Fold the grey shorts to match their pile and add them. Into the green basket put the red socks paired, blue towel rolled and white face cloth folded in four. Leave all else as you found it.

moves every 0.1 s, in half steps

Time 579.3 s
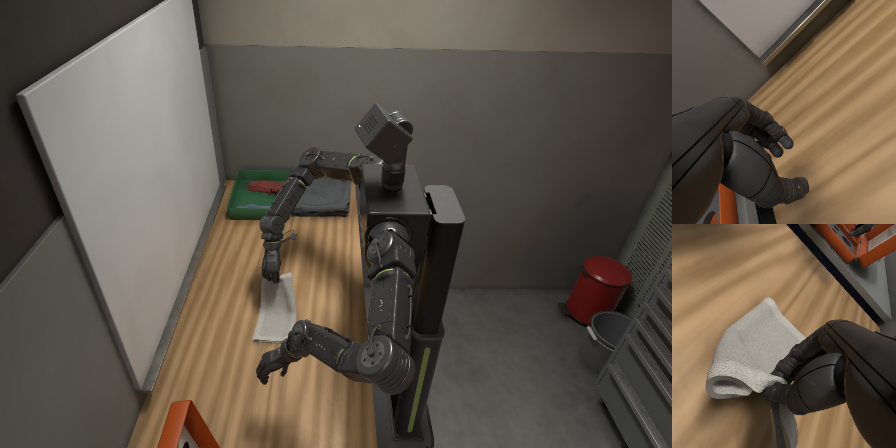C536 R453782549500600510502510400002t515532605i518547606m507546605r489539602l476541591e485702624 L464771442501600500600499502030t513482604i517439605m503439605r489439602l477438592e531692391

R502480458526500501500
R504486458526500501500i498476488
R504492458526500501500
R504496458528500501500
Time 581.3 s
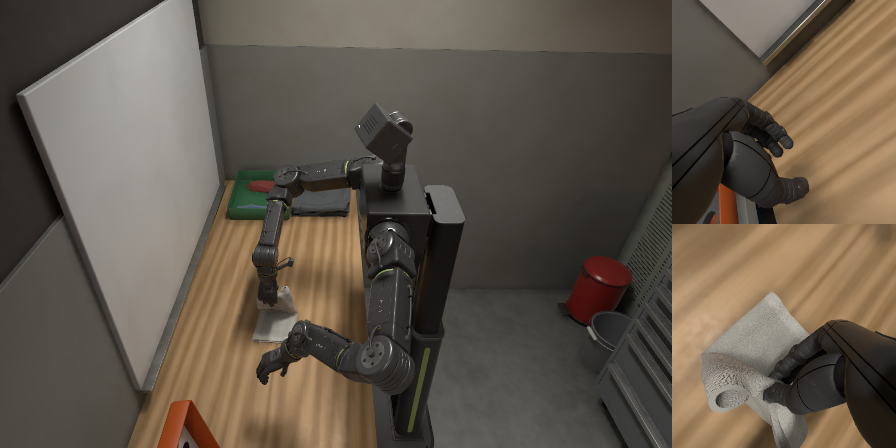C536 R453783526499584554502554416002t515531605i518546606m507544605r489539602l476540591e466701588 L464771441501600500600499502030t513482604i517439605m503439605r489439602l477438592e531692391

R499516468512502500500
R500522462514504501500
R500524460514504501500
R500526462514504501500
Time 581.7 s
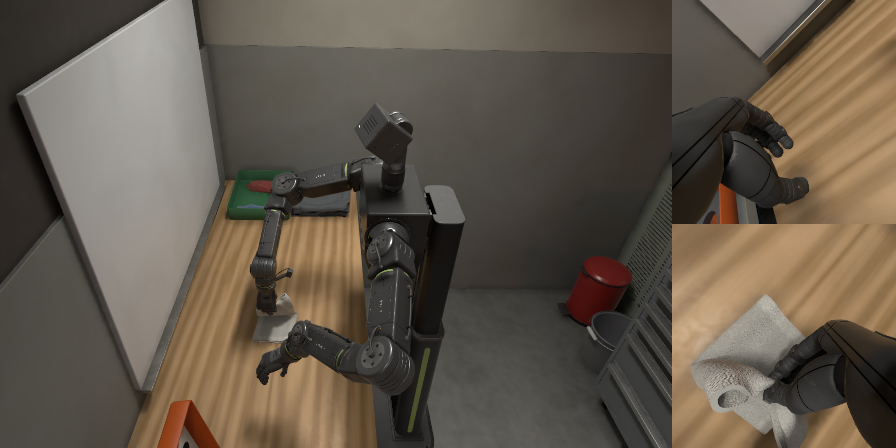C536 R453787520501580560500560420002t515531605i518546606m507544605r489539602l476540591e465703578 L464771441501600500600499502030t513482604i517439605m503439605r489439602l477438592e531692391

R499526464514504501500
R501528466514504501500
R501530468512504502500
R501532468510502502500
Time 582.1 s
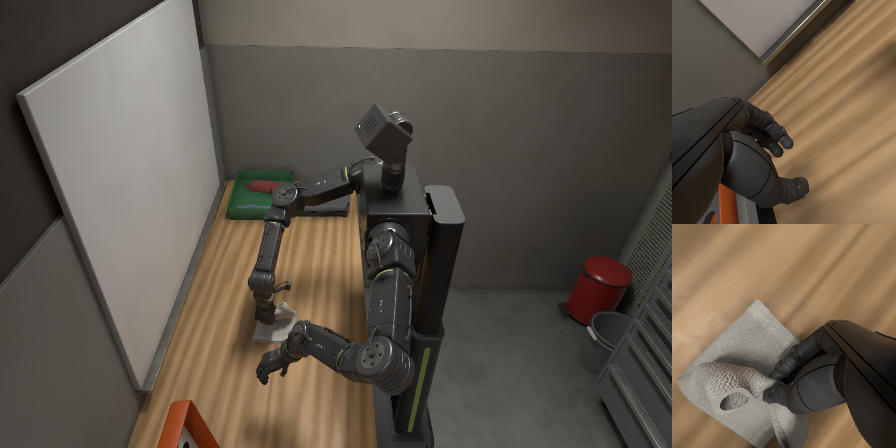C536 R453792514502575566498566425002t515531605i518546606m507544605r489539602l476540591e466708567 L464771441501600500600499502030t513482604i517439605m503439605r489439602l477438592e531692391

R501532470510502500500e522538445
R501534472508502500500e526546447
R501534472508502500500e532552449
R501534476508500500500e536550451
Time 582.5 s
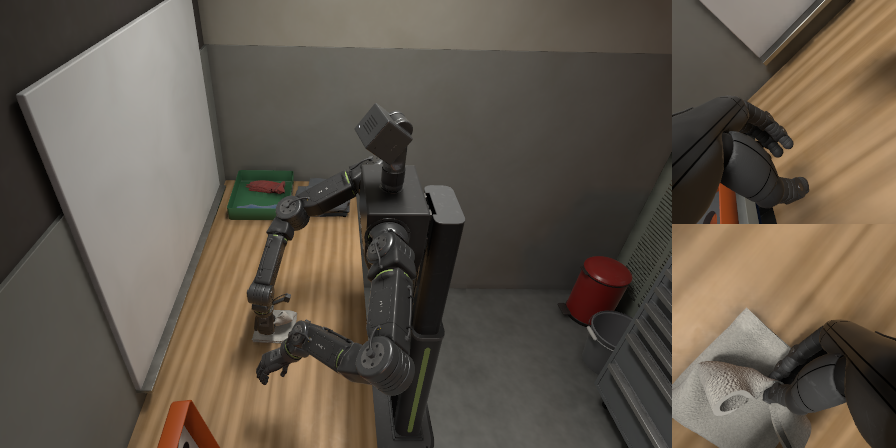C536 R452797509503571570497570429002t515531605i518545606m507544605r489539602l476540591e470714558 L464771441501600500600499502030t513482604i517439605m503439605r489439602l477438592e531692391

R501534478508500500500e538546451
R501530484e534538455
R502524488504500502500e527528465
R502516492504500502500e523518475
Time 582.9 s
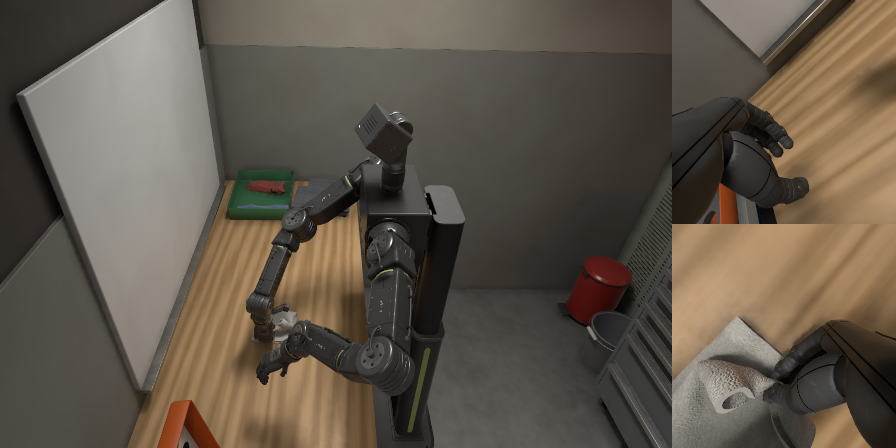C536 R452802506503569573497573431002t515531605i518545606m507544605r489539602l476540591e476721551 L464771441501600500600499502030t513482604i517439605m503439605r489439602l477438592e531692391

Re513510482
hold
R502498502500500500500
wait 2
Rt504540475i498479489
R502496502498500500500t502528485i498488494m497496497r499506501l498506502
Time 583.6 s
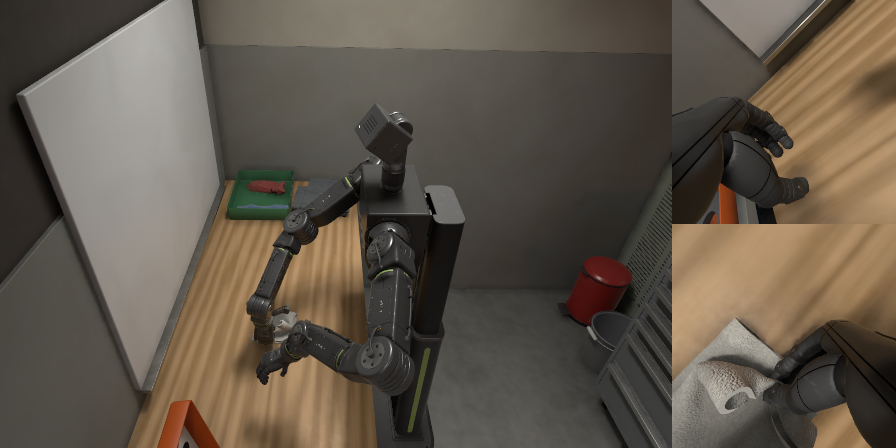C536 R452803505503568573497573432002t515531605i518546606m507544605r489539602l476540591e477723549 L464771441501600500600499502030t513482604i517439605m503439605r489439602l477438592e531692391

R502494500t499504497i500505499m497509500r499515501l499516502e504506502
R500490500t498487499i500515500m498516501r500521500l500521500e504508504
R502490498498502500500t498483500i501516500m499515501r500515500l501516499e504506504
R502490498t499482500i501514499m499512500r501508499l501508499
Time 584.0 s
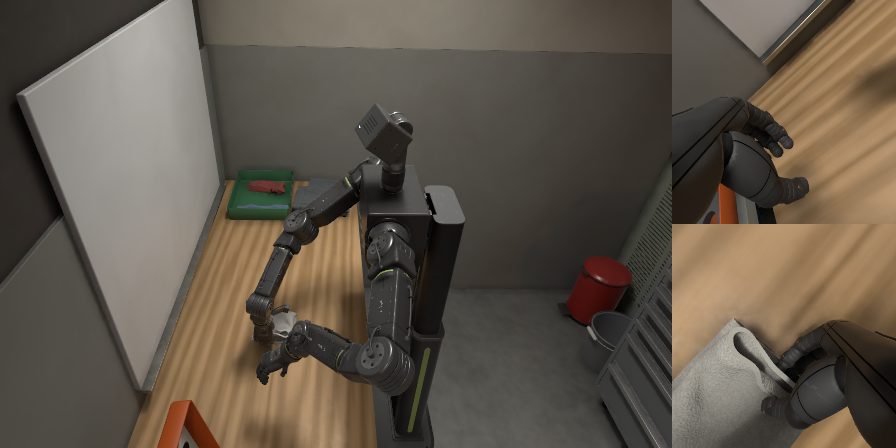C536 R452802505504569572497572431029t512519604i517561606m504560606r489559603l476561592e477723550 L464771441501600500600499502030t513482604i517439605m503439605r489439602l477438592e531692391

R502490498496500500500t500493500i500505500m499505500r501505499l501505499
R500490500t500499500i500499500
R500490500496500502500i500498500r500502500
R502492500
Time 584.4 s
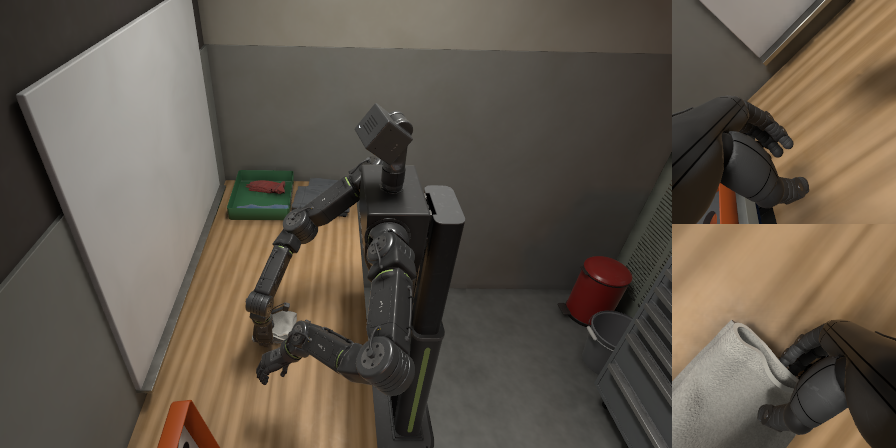C536 R452801504504570571496571430035t513515604i518563605m503563605r490563602l476565591e477723552 L464771441501600500600499502030t513482604i517439605m503439605r489439602l477438592e531692391

R502492500t500501500
R502494500
hold
hold
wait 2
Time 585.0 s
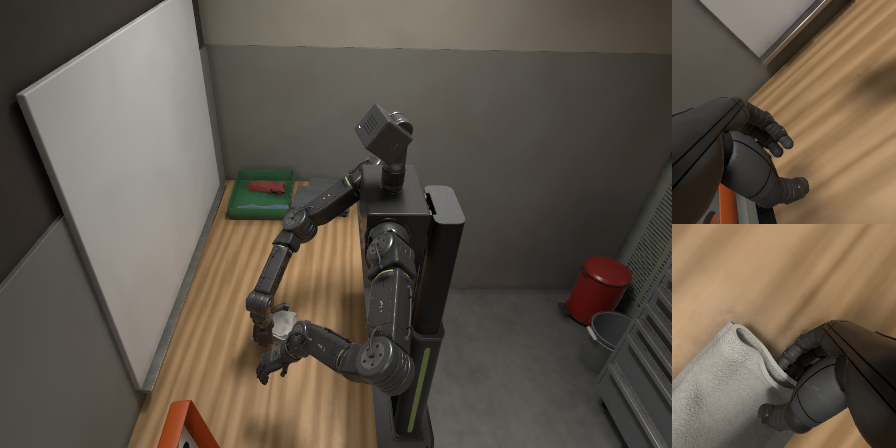C536 R452800504504571571496571429035t513516604i518563605m503563605r489563602l476565591e476723552 L464771441501600500600499502030t513482604i517439605m503439605r489439602l477438592e531692391

hold
R502496494496500500500
R501494486
R501492480494500500500
R501492478494500500500
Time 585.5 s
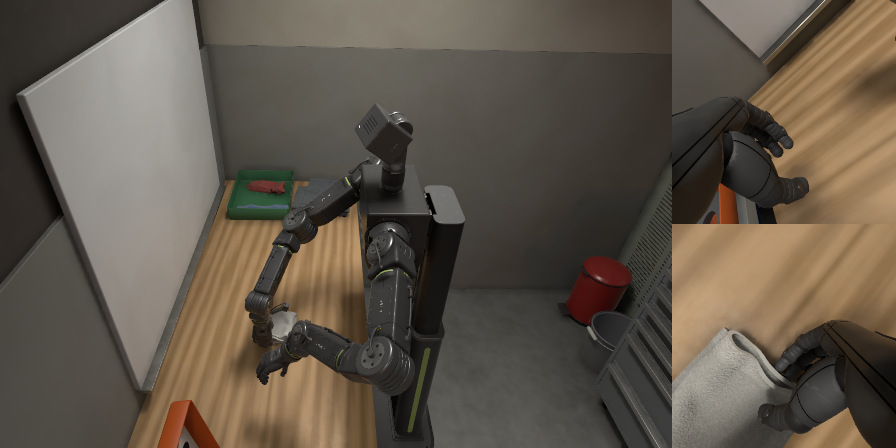C536 R452799501504572569496569428035t513516604i518563605m503563605r489563602l476565591e477722551 L464771441501600500600499502030t513482604i517439605m503439605r489439602l477438592e531692391

R501492478494500500500
R501494478494500500500
hold
R502496494
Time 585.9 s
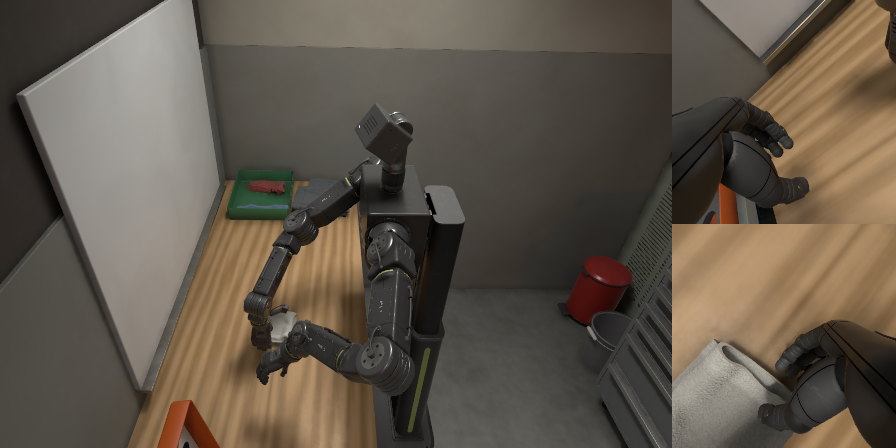C536 R452799498504574567496567426035t513516604i518563605m503563605r489563602l476565591e477722548 L464771441501600500600499502030t513482604i517439605m503439605r489439602l477438592e531692391

hold
hold
hold
R502488504492500502500t500497500i500503500m500503500r500503500l500503500
R504476506484500501500t500493500i500507500m500506500r500507500l501505500
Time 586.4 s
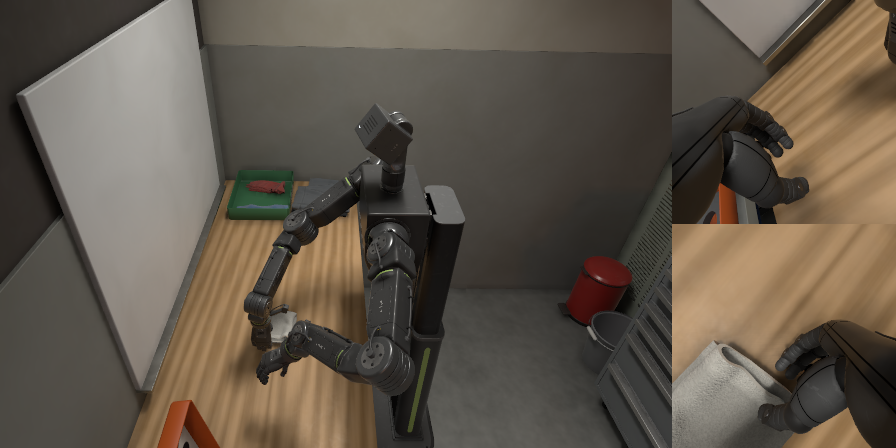C536 R452798498504575566496566425036t513515604i518563605m503564606r489563602l476566591e477722549 L464771441501600500600499502030t513482604i517439605m503439605r489439602l477438592e531692391

R504462512476500503500m500506500
R503456518470500503500l500503500
R503458522466500503500l500502500
R505466528464500503500l500502500
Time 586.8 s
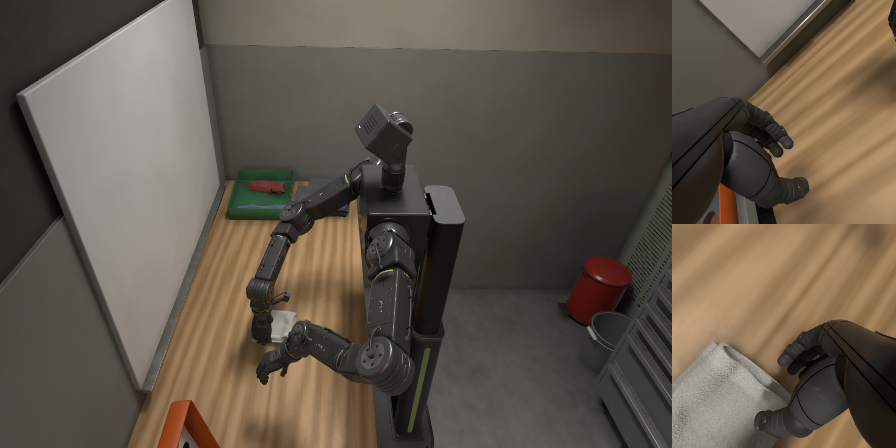C536 R452792499502584554495554416048t513509604i518570605m503570605r489570602l477571592e473721563 L464771441501600500600499502030t513482604i517439605m503439605r489439602l477438592e531692391

R507474536462500500500
R506480546464500501500e506504606
R506484558464500501500e514504611
R505486566464500501500e522502613
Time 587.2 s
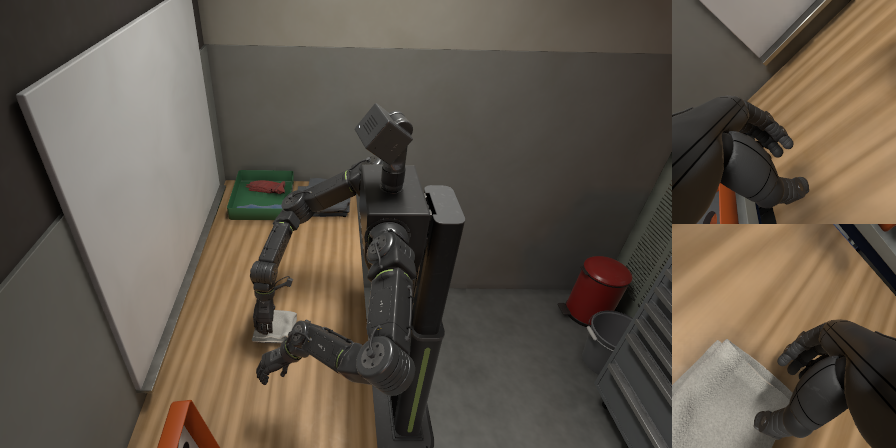C536 R452788505501594534495534406048t513509604i518570605m503570605r489570602l477572592e473722581 L464771441501600500600499502030t513482604i517439605m503439605r489439602l477438592e531692391

R505488570462500500500
R505490572464500501500
R505496572464500503500
R505500570464500503500
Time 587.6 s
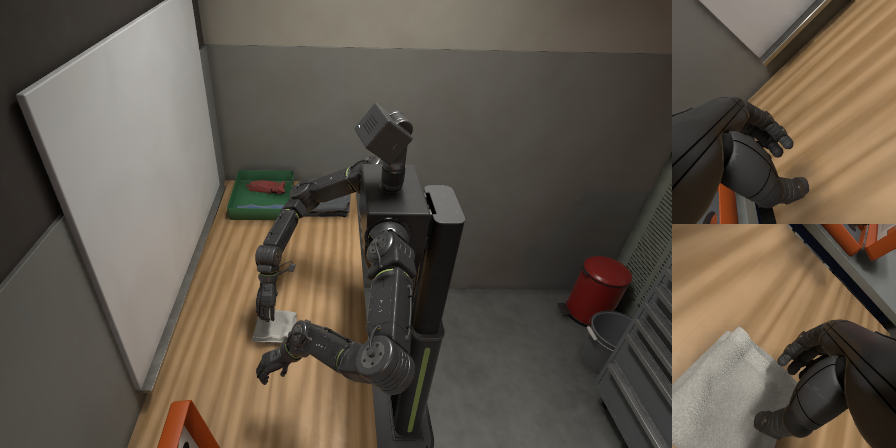C536 R453787516500599513495513401048t513509604i518570605m503570605r489570602l477572592e480723600 L464771441501600500600499502030t513482604i517439605m503439605r489439602l477438592e531692391

R505510570464500503500
R505518568464500501500
R503524566466500501500
R504528562468500501500
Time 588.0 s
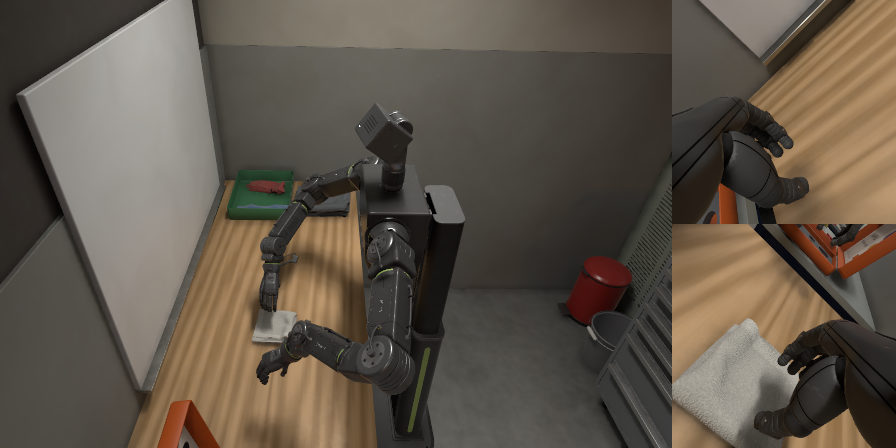C536 R453789527500600492495492400048t513509604i518570605m503570605r489570602l477572592e489724614 L464771441501600500600499502030t513482604i517439605m503439605r489439602l477438592e531692391

R502524550474500501500
R502522540482500501500
R501512524490500502500
R502506512
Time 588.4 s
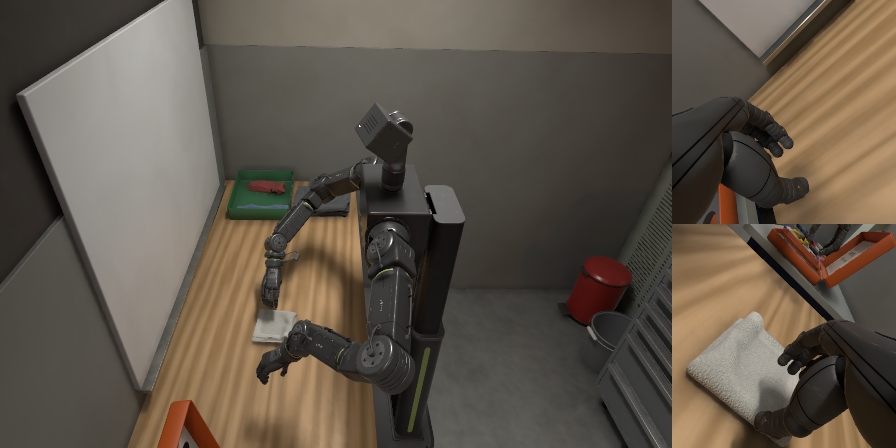C536 R453793534499598480495479402048t513509604i518570605m503570605r489570602l477572592e496727618 L464771441501600500600499502030t513482604i517439605m503439605r489439602l477438592e531692391

hold
hold
hold
R504506498500502500500t500502500i500499500m500499500r500496500l500496500
R504514496t501512499i500494500m500497499
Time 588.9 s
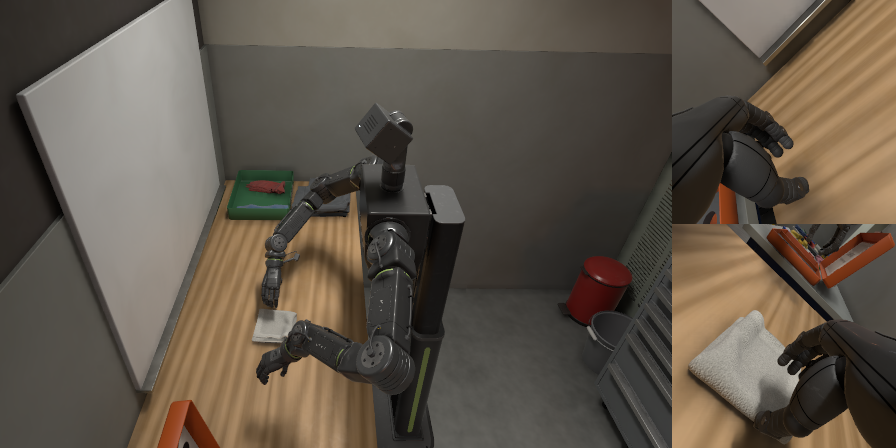C536 R454794534499598479495479402047t513510604i518569605m503569605r489568602l477570592e496727619 L464771441501600500600499502030t513482604i517439605m503439605r489439602l477438592e531692391

R504526494502502500500t500503500i500498500m500497500r500498500l500498500
R502534494502502500500t500508499i500495500m500497499r500499500l500499500
R502538492504504500500t499497500i500499500m500498500
R504538490
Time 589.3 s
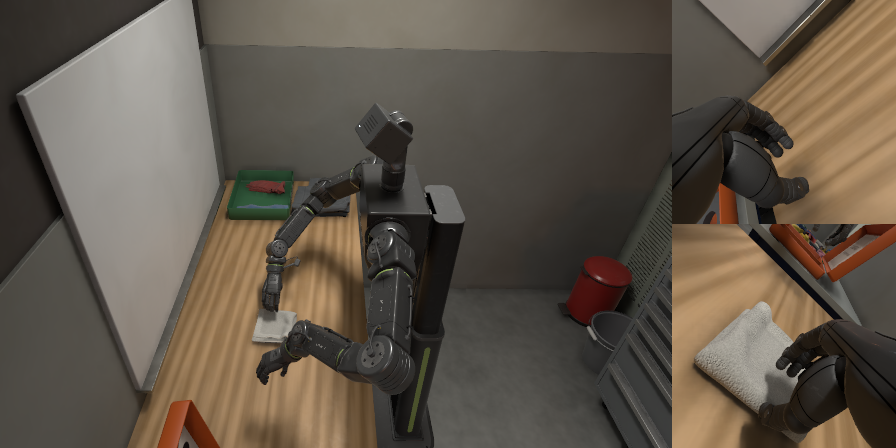C536 R454799533499598480493480402037t513516604i518565605m503566605r489566602l477568592e496730616 L464771441501600500600499502030t513482604i517439605m503439605r489439602l477438592e531692391

R504536492504504500500i500501500e495512482
R504534492e495510482
R502526494
R502520496502502500500
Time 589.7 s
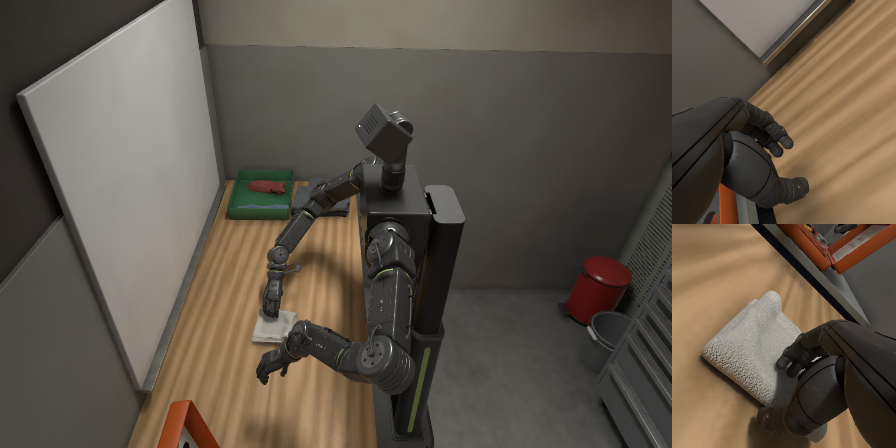C536 R454805531498598482492482402040t512513604i518565605m503565605r489566602l477568592e496732613 L464771441501600500600499502030t513482604i517439605m503439605r489439602l477438592e531692391

hold
hold
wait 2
R502500500
R502502500
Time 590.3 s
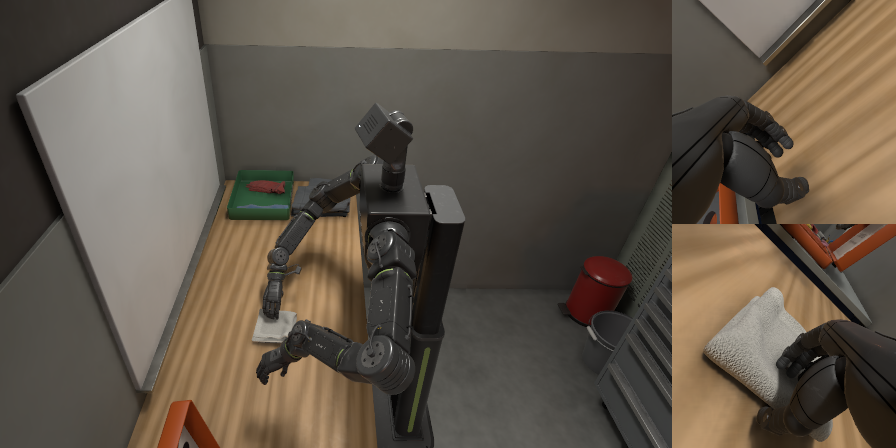C536 R454806531498598483491482402040t512513604i518565605m503565605r489566602l477568592e496732612 L464771441501600500600499502030t513482604i517439605m503439605r489439602l477438592e531692391

hold
hold
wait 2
R502502500m500501501
hold
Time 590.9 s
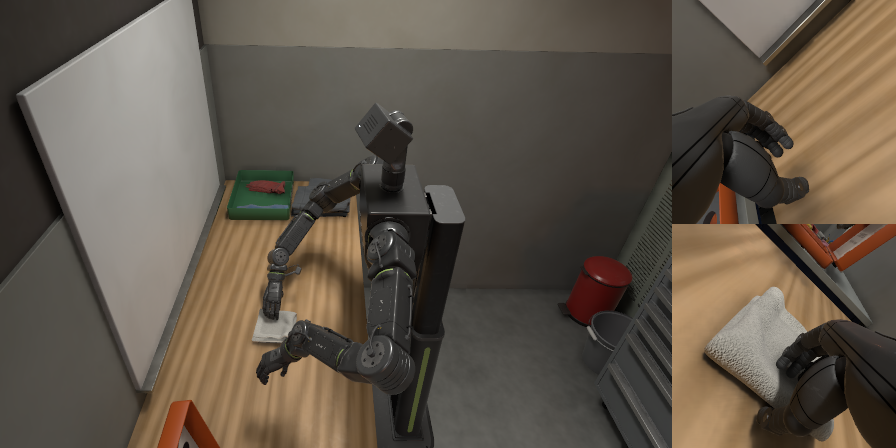C536 R454807531498598482491482402040t512513604i518565605m503565605r489566602l477568592e496733612 L464771441501600500600499502030t513482604i517439605m503439605r489439602l477438592e531692391

hold
Rm501501500
Ri500501501
hold
Rm500501500
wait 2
Rt500505500i500494499m500495500r500495500l500494500
R502500498
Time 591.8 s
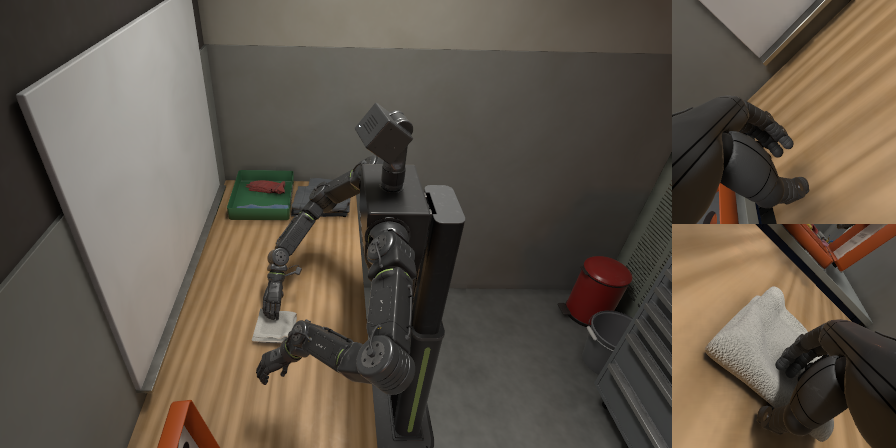C536 R454807531498598482491482402036t512515604i518563606m504564605r489564602l477564592e496733612 L464771441501600500600499502030t513482604i517439605m503439605r489439602l477438592e531692391

Ri500493500m500495500r500495500l500495500
R502502496t500504500i500495500m500495500r500495500l500495500
Ri500495500m500495500r500495500l500495500
R500500496t500503501i500493500m500495500r500495500l500495500
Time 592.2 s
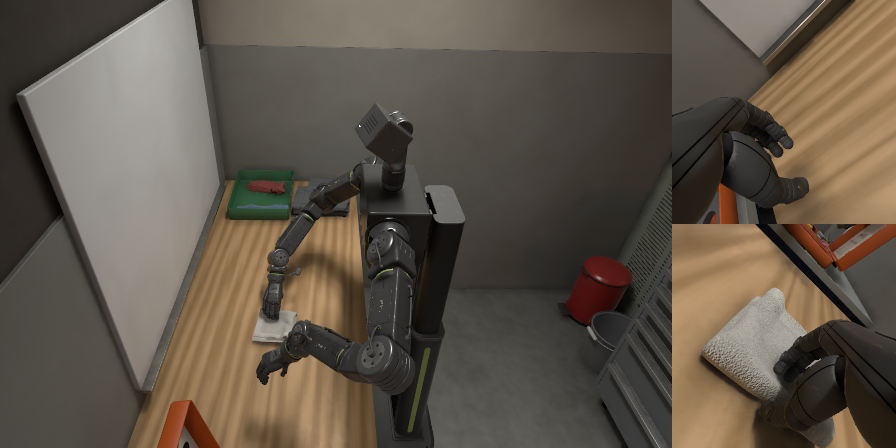C536 R454807530498598482491482402026t512519604i518558606m504558605r489558602l477558592e496733611 L464771441501600500600499502030t513482604i517439605m503439605r489439602l477438592e531692391

Rt500503501m500495500r500495500l500495500
R500502496t500504500i500493500m500495500r500495500l500495500
Rt500506500i500492499m500495500r500495500l500495500
R502502496t500506500i500492499m500494500r500494500l500495500
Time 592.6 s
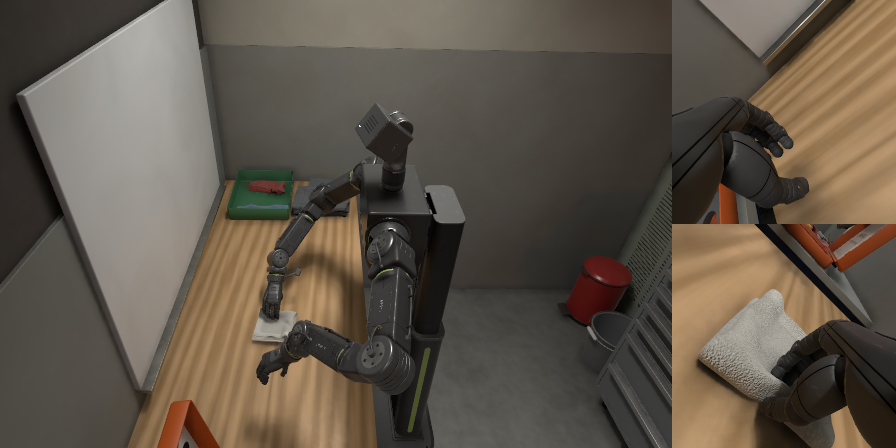C536 R454807529498598482491482402017t512523605i518552606m504553606r489552602l477552592e495733611 L464771441501600500600499502030t513482604i517439605m503439605r489439602l477438592e531692391

Rt500506500i500492499m500494500r500494500l500495500
R502502498t500508499i500492499m500494499r500494500l500495500
R502502498t500504499i499492499m500493499r500494499l500495500
R502502496i499497499m500493499r500494499l500495500
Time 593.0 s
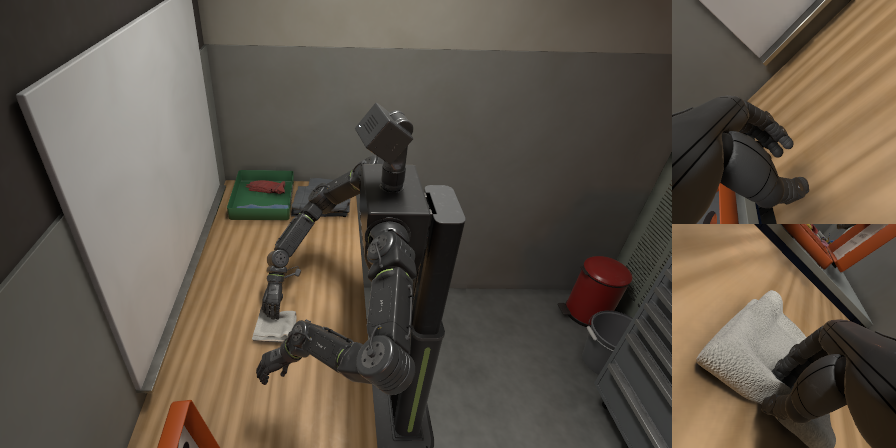C536 R454806528498598482491482402013t512523606i518548607m504549606r489546602l477546592e495733610 L464771441501600500600499502030t513482604i517439605m503439605r489439602l477438592e531692391

Rt501504499m500493499r500494500l500495500
Rm500493499r500495500l500495500
Rt501507499i500496499m500497499l500498500
R502502502t502522493i499488496m500494496
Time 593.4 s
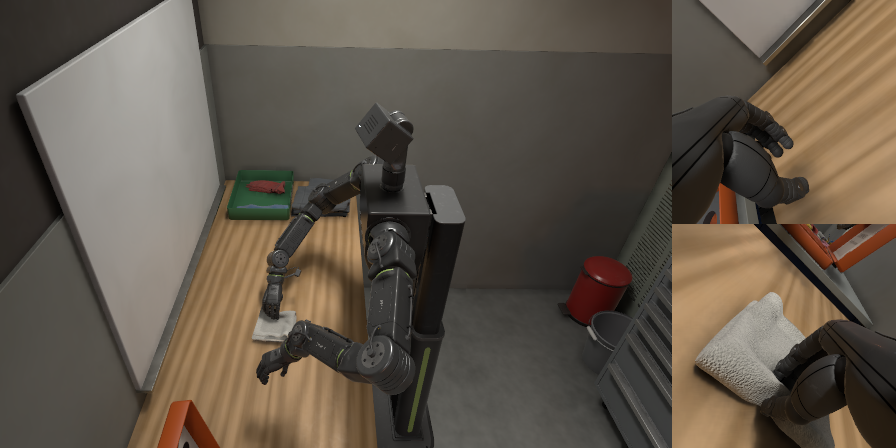C536 R454806528498598482491482402013t512522606i518547606m503546607r489541603l476541592e495733610 L464771441501600500600499502030t513482604i517439605m503439605r489439602l477438592e531692391

Rt505537484i499481492m501490494r501498499l501499500
Rt507544476i498476488m501487493
Rt507540477i499477488
Rt507539477r500497499
R504504500t507539477i498476488m500487493
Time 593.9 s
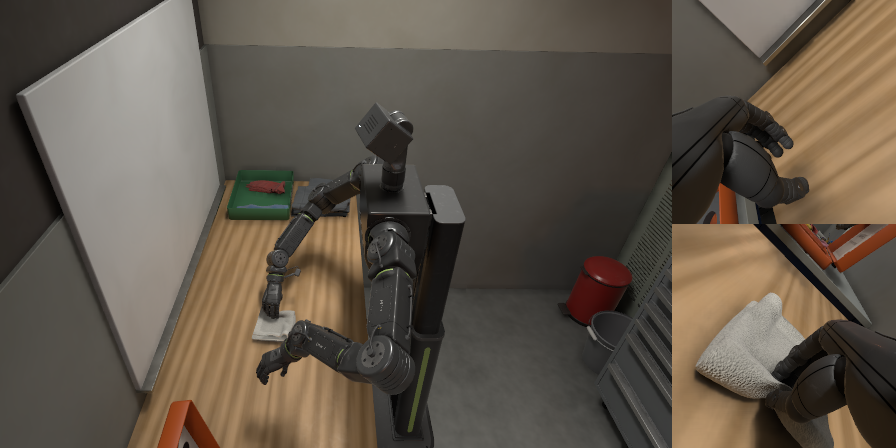C536 R454806528498598482491482402005t511528604i518546606m504546606r489541603l477540592e495733610 L464771441501600500600499502030t513482604i517439605m503439605r489439602l477438592e531692391

Rm500486493
hold
R504504502t507540477i498475487
hold
Rm501486493
R502496500i498475487
R502486496502500500500
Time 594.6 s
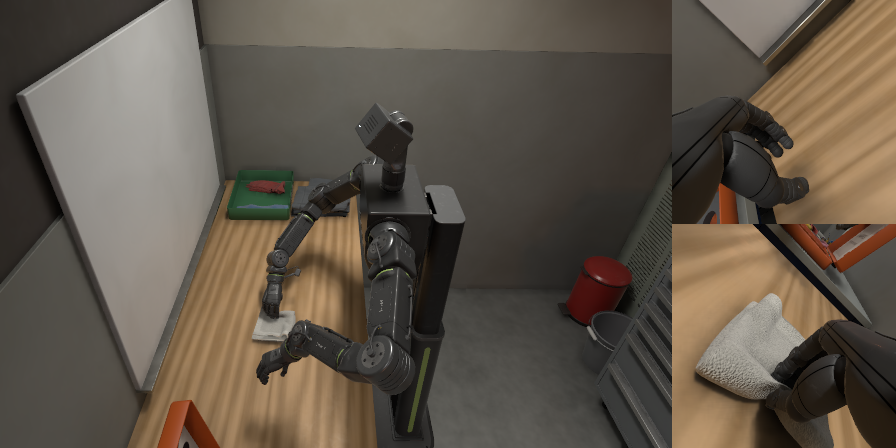C536 R454806528498598482491482402005t511528604i517545606m501545606r489541603l477540592e495733610 L464771441501600500600499502030t513482604i517439605m503439605r489439602l477438592e531692391

R500472490504500500500t508541476i498474487m503486493
R501448484506502498500
R499428478510502498500
R499412474512506498500m502486492
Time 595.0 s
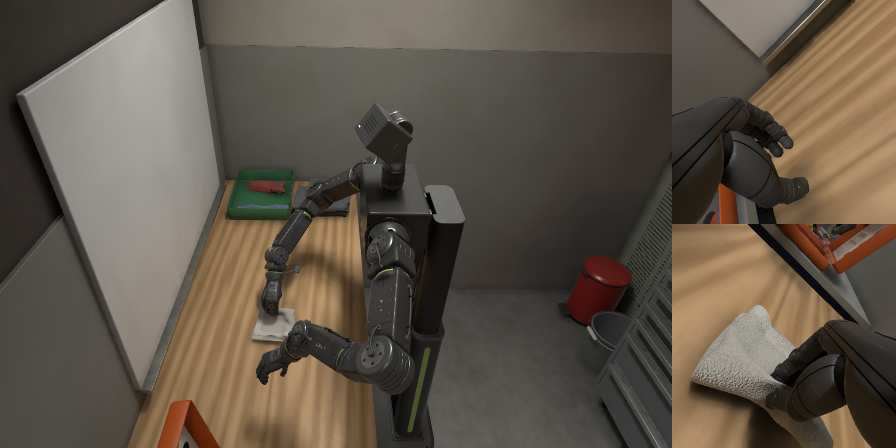C536 R453799526499599486491486401004t511527605i518545606m503544606r489541603l477540592e492729611 L464771441501600500600499502030t513482604i517439605m503439605r489439602l477438592e531692391

R497406472512508498500
R497410476512510498500t508542475m502486492
R495416482512514498500i497474486
R494426494508520498500
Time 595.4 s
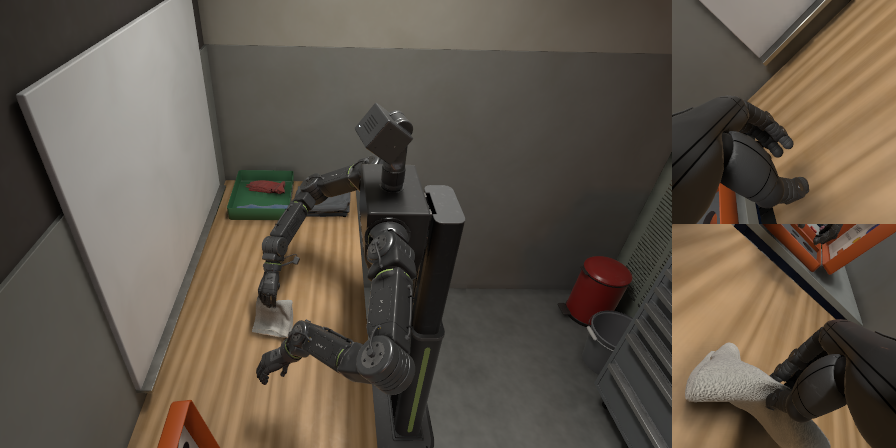C536 R453784521499600493485493401004t511527605i518544606m501544606r489540603l477540592e487723612 L464771441501600500600499502030t513482604i517439605m503439605r489439602l477438592e531692391

R494436504504526498500
R491442514502530498500t508543475
R491448522502532498500
R489452528500532500500m503486492
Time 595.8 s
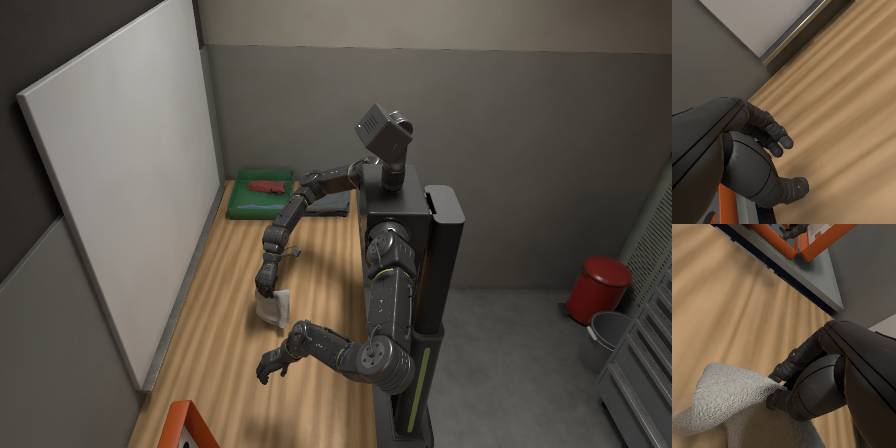C536 R451773523499600496470496405004t510527605i518544606m502544606r489541603l477540592e487720615 L464771441501600500600499502030t513482604i517439605m503439605r489439602l477438592e531692391

R489456532500532500500
R487462533500532500500m503485492
R485468537502532500500e509484522
R484474539502532500500
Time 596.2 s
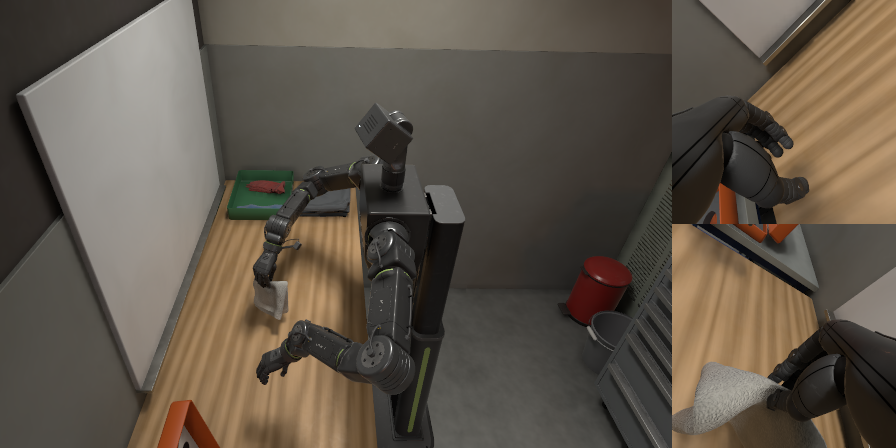C536 R449767528498600496452496412004t509527605i518544606m502544606r489541603l477540592e489719619 L464771441501600500600499502030t513482604i517439605m503439605r489439602l477438592e531692391

R482476541502532500500r501497499
R482480545502532498500
R478484551502534498500
R476486559500534498500
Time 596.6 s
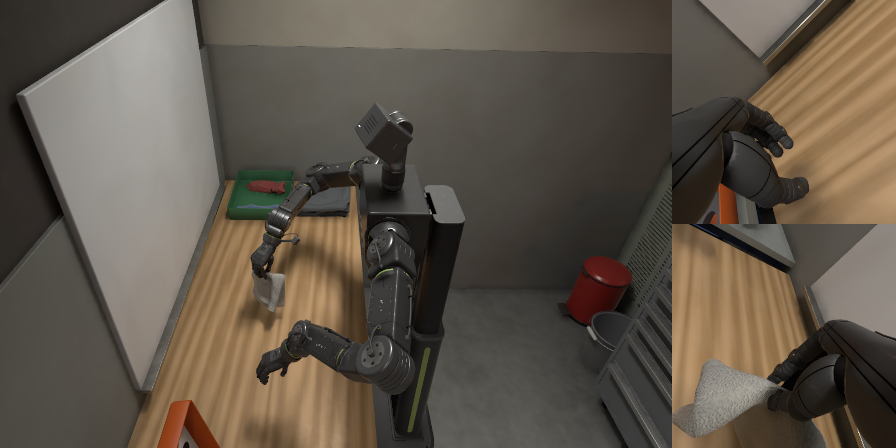C536 R445763535499600498436497423004t508527605i518543606m502544606r489541603l477540592e492717623 L464771441501600500600499502030t513482604i517439605m503439605r489439602l477438592e531692391

R473486565500532500500
R471486571502532500500
R469488575502532500500
R469490579502532498500r502492496
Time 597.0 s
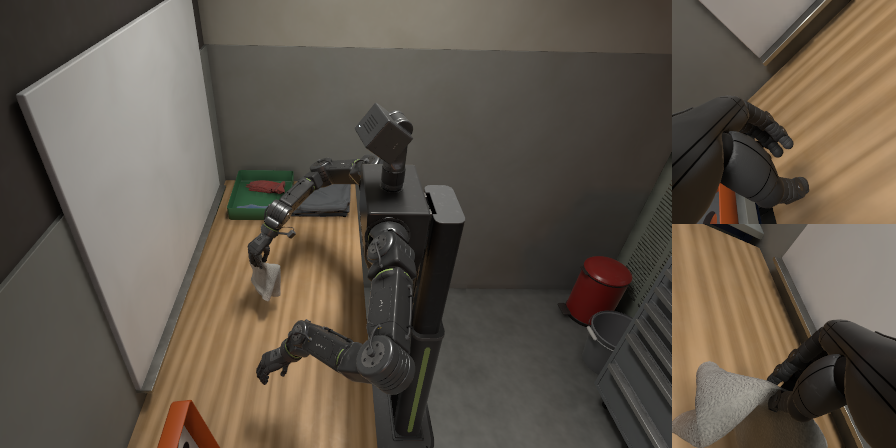C536 R440761547499600498423498436004t508527605i518543606m502544607r489541603l477540592e496714628 L464771441501600500600499502030t513482604i517439605m503439605r489439602l477438592e531692391

R467490583502532498500
R467490585502532498500
R465490587502534500500
R467492587502534500500
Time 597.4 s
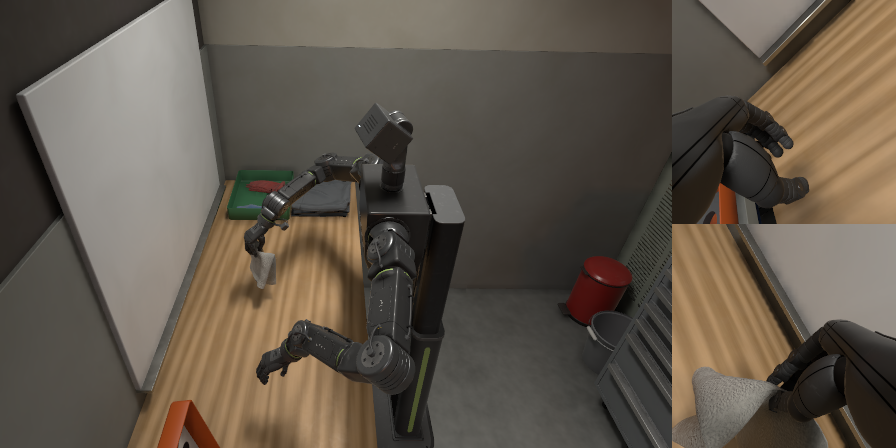C536 R434760561500600499412499452004t507527605i518543606m502544607r489540603l477540592e500711633 L464771441501600500600499502030t513482604i517439605m503439605r489439602l477438592e531692391

R465492587502534500500
R467494585500532500500
R467494583500532500500e511480514
R467494581500528500500
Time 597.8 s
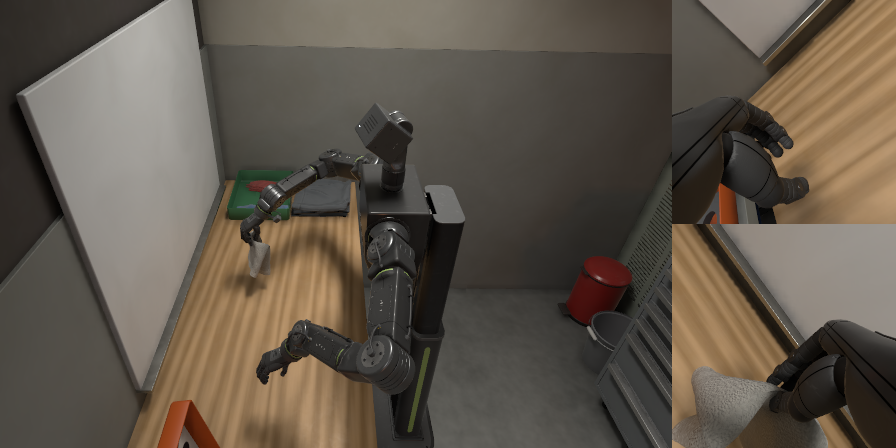C536 R428759575500600499405500469004t506527604i518542606m502544607r489540603l477540592e503708636 L464771442501600500600499502030t513482604i517439605m503439605r489439602l477438592e531692391

R467494581502524500500
R467494581502520500500t512544475
R469494583502520500500
R469494583500520500500
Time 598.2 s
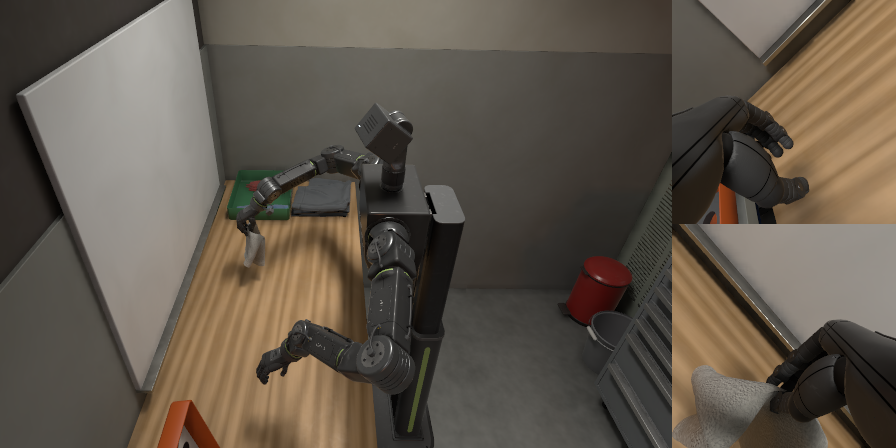C536 R422758589500600500402500482004t506527604i518542605m502544607r489541603l477540592e505705638 L464771442501600500600499502030t513482604i517439605m503439605r489439602l477438592e531692391

R469494585500520500500
R467494585500520500500
R467496585500520502500
R469496581502518502500
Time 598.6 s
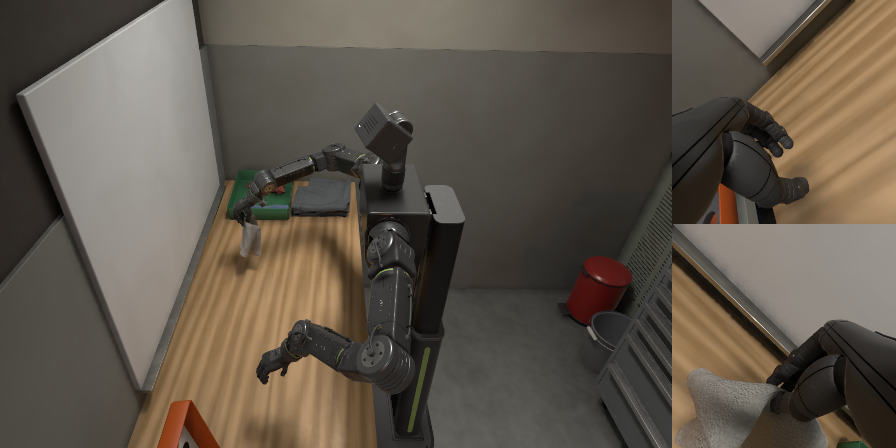C536 R416758603501600499400501494004t505527604i518542605m502544607r489541603l477540592e506704639 L464771442501600500600499502030t513482604i517439605m503439605r489439602l477438592e531692391

R471498573502516502500
R478498559502514500500
R484498545500510500500
R491498528
